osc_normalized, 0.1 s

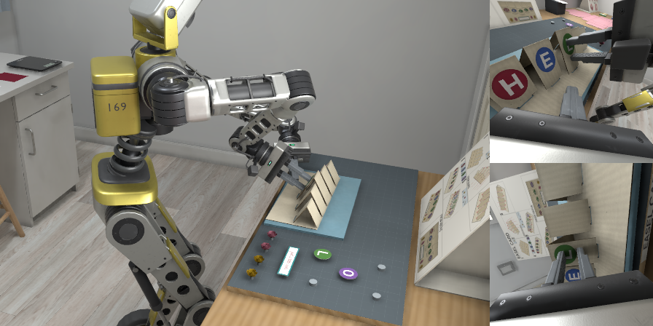R 423 -127 74, 74 -50 -46, -41 22 -89, 23. L 431 -37 40, -16 -88 -44, -98 18 -1, 0. Base. Camera -120 -1441 817, 24 86 -44, 97 -26 3

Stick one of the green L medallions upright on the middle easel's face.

[0.000, 0.000, 0.000, 0.000, 0.000, 0.000, 0.59, 0.000, 0.000, 0.000, 0.000, 0.000, 0.000, 1.00, 0.000, 0.000, 0.000]
